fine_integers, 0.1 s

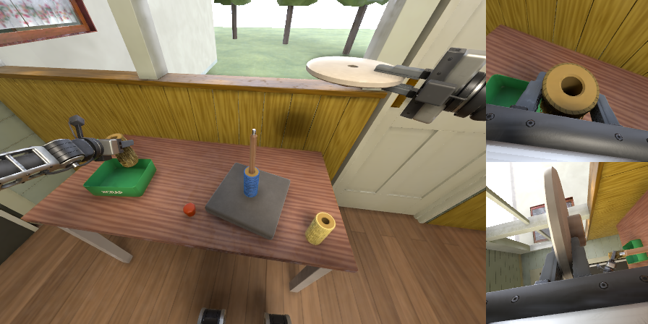R 511 -260 492, 70 72 0, 0 0 -100, 14. L 583 495 222, 86 7 -50, 9 -100 0, 57. Base. Head 3 44. Camera 122 5 601, 71 4 -70, 6 -100 0
51080,-25958,49190,-14848,6036,-6031,1392,58306,49531,22221,-26845,-1173,-15499,5725,0,0,0,606,7750

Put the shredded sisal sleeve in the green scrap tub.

51080,-25928,49318,-14784,6008,-6049,0,58707,53994,19955,-26188,-2642,-15121,5119,-1,0,-5,636,7732
